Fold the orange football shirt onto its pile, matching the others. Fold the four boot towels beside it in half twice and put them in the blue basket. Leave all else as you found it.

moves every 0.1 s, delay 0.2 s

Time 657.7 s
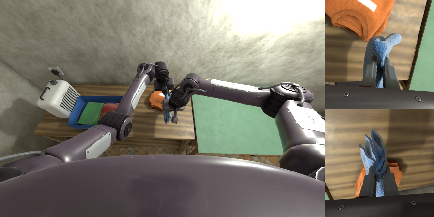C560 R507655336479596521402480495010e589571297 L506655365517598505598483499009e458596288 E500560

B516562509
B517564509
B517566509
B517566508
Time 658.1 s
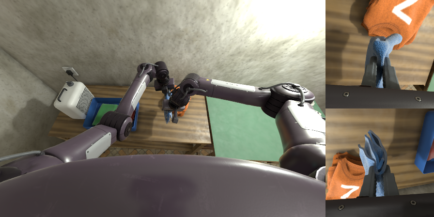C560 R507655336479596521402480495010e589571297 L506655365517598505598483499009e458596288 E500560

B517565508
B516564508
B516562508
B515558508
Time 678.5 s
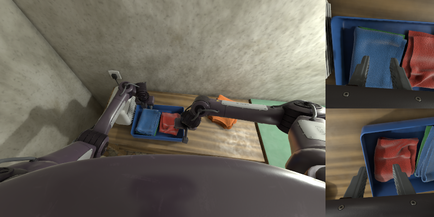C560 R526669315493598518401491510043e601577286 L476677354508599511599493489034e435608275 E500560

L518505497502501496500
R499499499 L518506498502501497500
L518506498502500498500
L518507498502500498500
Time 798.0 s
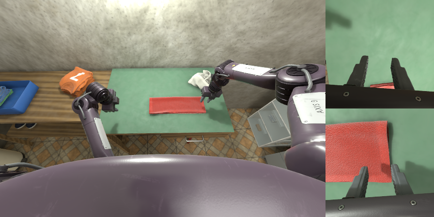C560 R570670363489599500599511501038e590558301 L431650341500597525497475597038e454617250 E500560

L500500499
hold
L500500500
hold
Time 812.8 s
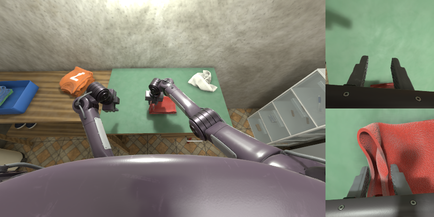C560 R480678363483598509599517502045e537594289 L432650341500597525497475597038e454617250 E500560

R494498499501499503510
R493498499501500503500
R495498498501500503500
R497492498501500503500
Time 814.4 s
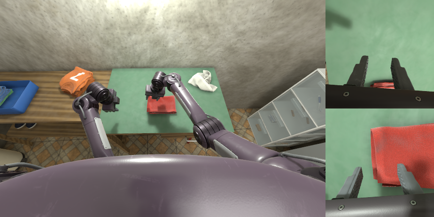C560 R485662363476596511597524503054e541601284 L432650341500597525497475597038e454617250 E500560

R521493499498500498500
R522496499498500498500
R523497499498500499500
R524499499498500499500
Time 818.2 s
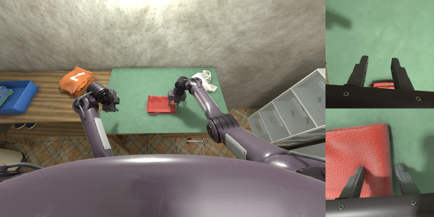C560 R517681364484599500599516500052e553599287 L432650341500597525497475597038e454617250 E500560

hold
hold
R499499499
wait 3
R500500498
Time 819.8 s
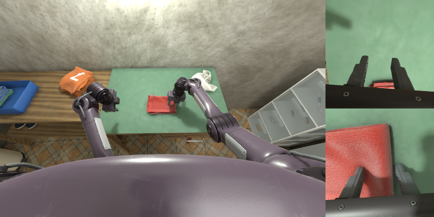C560 R517683364483599500599517500052e553599288 L432650341500597525497475597038e454617250 E500560

R497500499500500500486
R497500498
R497500498500500500485
R498500498
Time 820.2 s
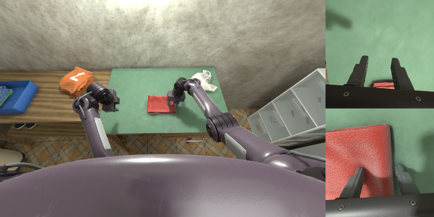C560 R516683364483599500599517500039e552598288 L432650341500597525497475597038e454617250 E500560

R498501498500501500490
R497501498500500500490
R498502498500500499492
R498502498
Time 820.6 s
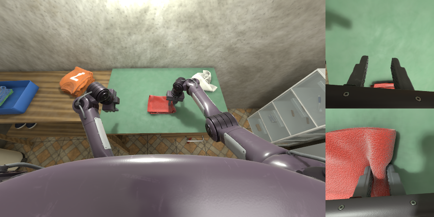C560 R514683364483599500599517500021e552598289 L432650341500597525497475597038e454617250 E500560

R498501497500500500492
R497501498
R498502498500500500493
R497502497500500500493
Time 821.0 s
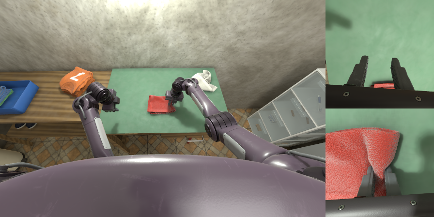C560 R513682364483599500599517500014e551598289 L432650341500597525497475597038e454617251 E500560

R498502497499500500494
R498502497499500500494
R499502497500500500494
R499501497
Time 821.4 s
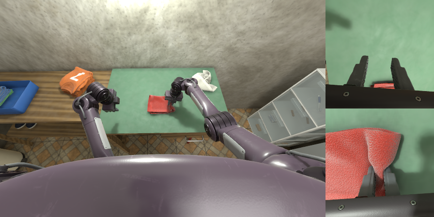C560 R512682365483599500599517500012e550597289 L432650341500597525497475597038e453617251 E500560

hold
hold
hold
Le494502496
hold
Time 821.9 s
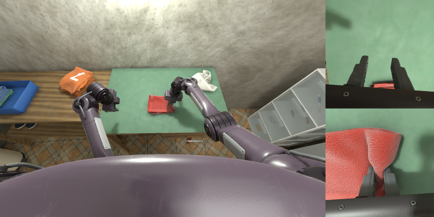C560 R512682364483599500599517500012e550598289 L432650341500597525497475597038e454617251 E500560

Le493502493
L500499500501500500500
hold
Re502491510 L500499499
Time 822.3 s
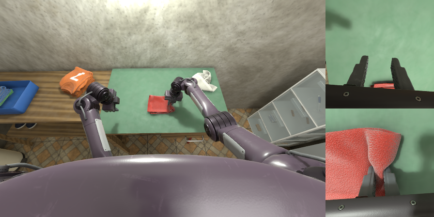C560 R512682364483599500599517500012e550598289 L432651341500597526497474597038e452618247 E500560

Re503485515 Le497501498
Re501484515
Re499484514
Re498484513
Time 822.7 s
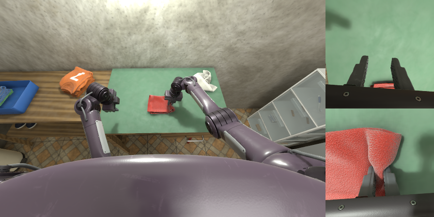C560 R512682364484599500599516500012e552594293 L432650341500597526497474596038e451618246 E500560

Re496484512
Re493484511
Re492485510
Re490486509
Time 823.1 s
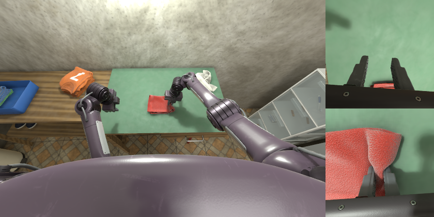C560 R512682364483599500599517500012e551588298 L432650341500597526497474596038e451618246 E500560

Re489487507
Re487488506
Re486489505
Re485490504
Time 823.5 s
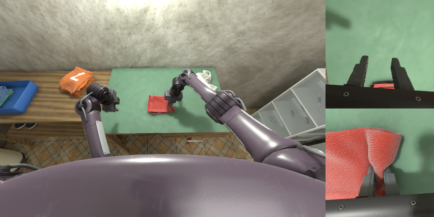C560 R512682365483599500599517500012e548582301 L432650341500597526497474596038e451618246 E500560

Re483491502
Re482492501
Re485495499
hold
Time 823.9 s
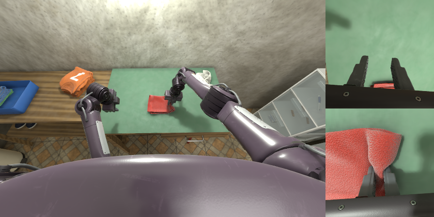C560 R512682365483599499599517500012e542578302 L432650341500597526497474596038e451618246 E500560

hold
hold
hold
Re508503501
Re513501503
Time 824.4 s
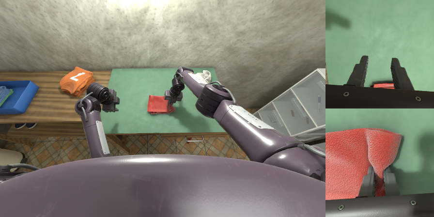C560 R512682365483599500599517500012e540577302 L432650341500597526497474596038e451618246 E500560

Re512497504
R502499493 L501498497
R501494492 L502497494
R500489494500500499500 L504497492
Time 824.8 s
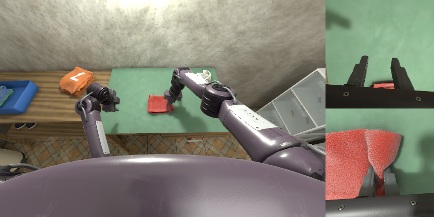C560 R512682365483599500599517500012e547577303 L432650341500597526497474596038e452618245 E500560

R499486495 L505496491501500501500
R498485496501500499500 L506495490
R498485497 L505495490501500500500
R497484498501500500500 L505496490e503501489
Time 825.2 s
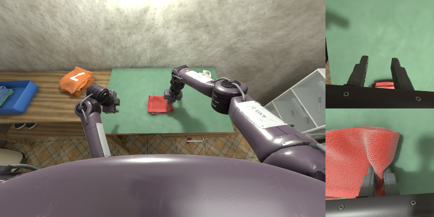C560 R511678364485599501599515500012e554574305 L433649338499596527497473596038e453618242 E500560

R496484498501501500500 L505496489501500500500e501501487
R496483498501500499500 L506495488e500500487
R495483498501500499500 L507494487502500500500e499499485
R494483497501500500500 L506495487e498500484
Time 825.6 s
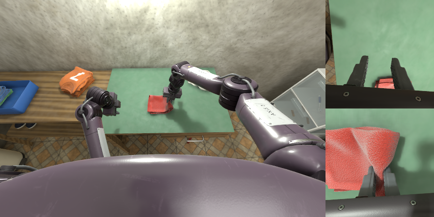C560 R509670364486599502599514500012e558571306 L436647333499596528497472596038e455618236 E500560

R492483496502500500500 L507495487
R490483497502500500500 L507495487501500500500
R489482497502500500500 L507494487502500500500e496498484
R489482496502500500500 L507494486
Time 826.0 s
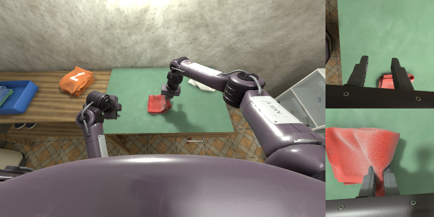C560 R505663363486599505599514501012e561569307 L439645328499595530497470595038e455618229 E500560

R488481496502500500500 L507494485501500500500
R489481496502500500500 L507495486501500500500
R491481496502500500500 L507495487501501500500
R494479496503501500500 L507494486502501501500
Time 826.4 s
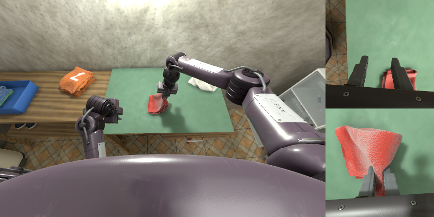C560 R501656362486599508599514501012e562566308 L442643322499595532497468595038e455617221 E500560

R496477495503502500500 L507494486
R498475494502503500500 L507495486501500500500
R499473494502505500500 L507495487
R499473492501507500500e506488502 L507495487501500500500
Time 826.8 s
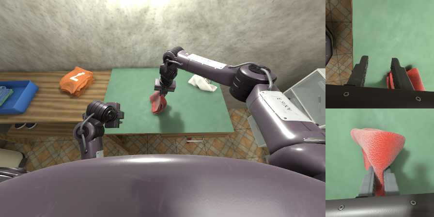C560 R498647360486598512599514500012e565563309 L445640317499594534498466594038e453615214 E500560

R499475492501509500500e503485503 L507495488502500500500
R499478492501510500500e502483503 L506495488
R501482492501510500500e503485502 L506495488501500500500
R501487493500509500500e503486501 L506495489
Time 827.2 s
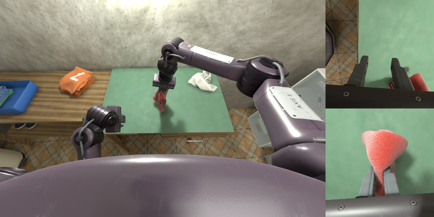C560 R497634357488598516598514487012e568556310 L448638311499593536498464593038e450613208 E500560

R501491493500509501500e502489501 L506496489501500500500
R501492494500510501500e501491501 L505497490e497497493
R501492494500510501500e500489501 L504497491501500500500
R501492494500510501500e500487501 L504496492
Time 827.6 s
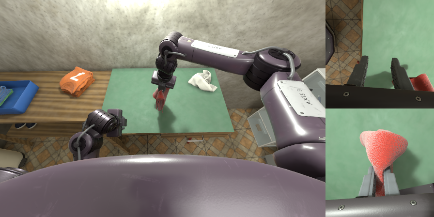C560 R498630355489598518596515475012e570551310 L450637307499593537498463593038e447611203 E500560

R502493494500510501500e500486501 L503497493
R502493493500510501500e499486501 L502498495
R501493494500510501500e499486499
R502493494500511501500e500492500
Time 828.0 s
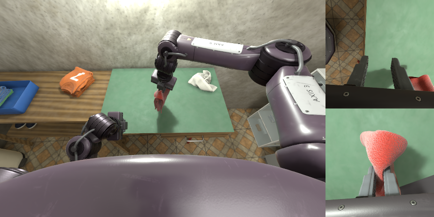C560 R498627353491598519590516461012e570545310 L451635305499593538498462593038e445610201 E500560

R502494494500511501500e499493500 L501500499
R502495494500511501500e498489500
R501495494500511501500e498493500
R502494495500512502500e500498500
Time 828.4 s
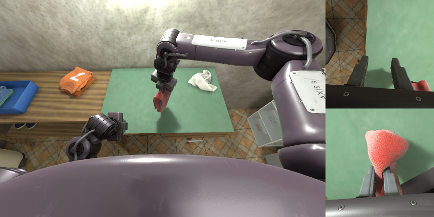C560 R499625351493598521583518447011e570540310 L452635304499593538498462593038e444610200 E500560

R502495494500512502500e502495499
R502495495500512501500e500490499
R503495495500512501500e498493500
R502496495500512502500e500498500
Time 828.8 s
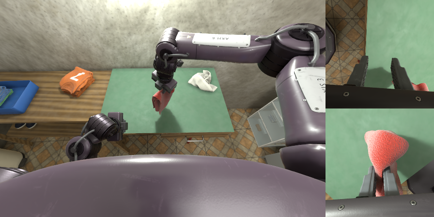C560 R499623349494597522572520433011e570537310 L452635304499593538498462593038e445610201 E500560

R502497495500511502500e501494499
R502496495500511502500e499490499
R503496495500512502500e500492499
R503497496500512502500
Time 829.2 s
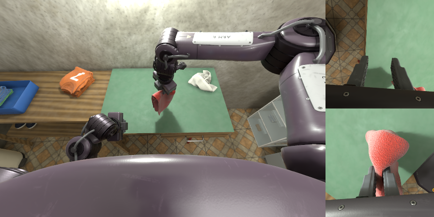C560 R500621347495597523557521421011e571534310 L452635304499593538498462593038e445610201 E500560

R503498496500512502500e499498500
R502498496500512502500e498492499
R502498496500511502500e499493499
R503497496500511502500
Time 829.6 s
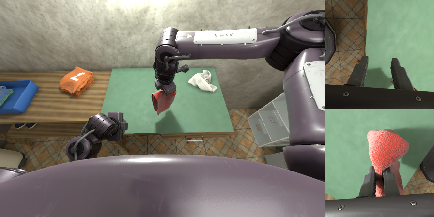C560 R501621345497597524542523412011e571532309 L452635304499593538498462593038e444610201 E500560

R504498496500511502500
R503499497500511502500
R503498497500510502500e498498500
R503498497500510502500e498492499
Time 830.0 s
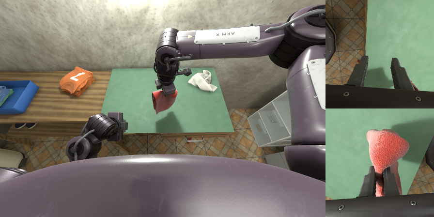C560 R502620344498597524526524407011e571532309 L452635304499593538498462593038e445610201 E500560

R502498497500510502500
R502499497500509502500
R503499497500508502500
R503499498500508502500
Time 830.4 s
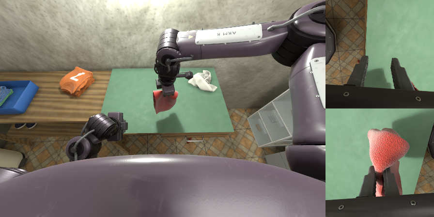C560 R503620344498597524514524404011e572530309 L452635304499593538498462593038e444610201 E500560

R503499498500508501500e499498500
R502499498500505501500
hold
R500499498500501500500
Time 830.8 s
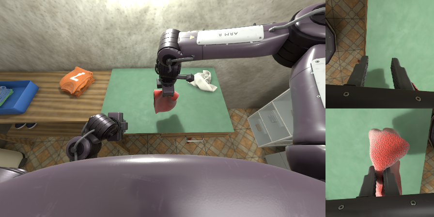C560 R504620343499597524503524403011e572530309 L451635304499593538498462593038e444610201 E500560

hold
hold
hold
hold
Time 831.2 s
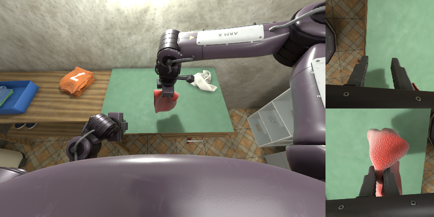C560 R504620343499597524503524403011e572530309 L452636304499593538498462593038e444610201 E500560

hold
hold
hold
hold
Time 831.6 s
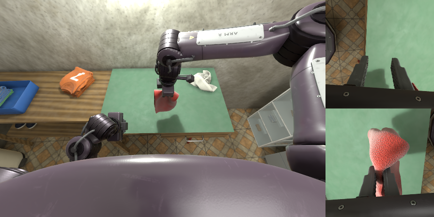C560 R504620343499597524503524403011e572530309 L452635304499593538498462593038e444610201 E500560

hold
hold
hold
hold
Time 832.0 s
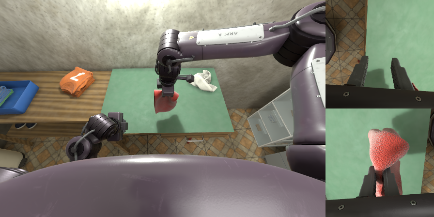C560 R504620343499597524503524403011e572530309 L452635304499593538498462593038e444610201 E500560

hold
hold
B500502500
B501507500
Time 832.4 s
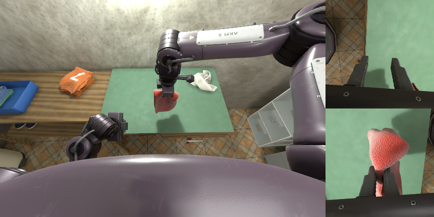C560 R504620343499597524503524403011e572530309 L452635304499593538498462593038e444610201 E500560

B502513500
B503520500
R497500500 B504527500
B505533501
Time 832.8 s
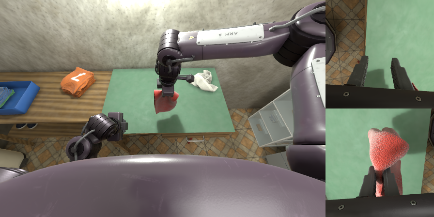C560 R504620343499597524503524403011e570530309 L451635304498593538498462593038e442610201 E500560

B505537501
B506542501
B506547500
B507551500
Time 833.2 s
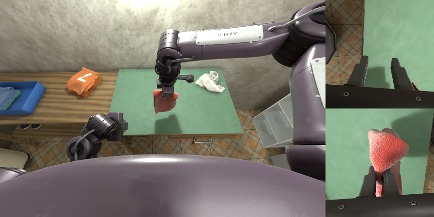C560 R504620343499597524503524403011e569530309 L451636304499593538498462593038e441610201 E500560

B508554501
B508558501
B508561501
B509562501
